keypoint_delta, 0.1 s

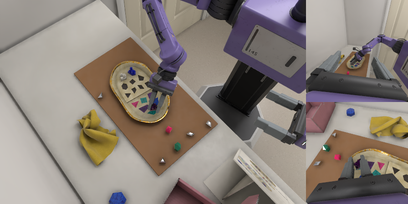R 14 853 377, -30 71 -64, -93 -7 36, 22. L 302 591 260, -84 7 54, 54 18 82, 94. Camera 928, 1 91 42, 100 -1 0

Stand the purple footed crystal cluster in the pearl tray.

R508498491437500529464500544 L500500500
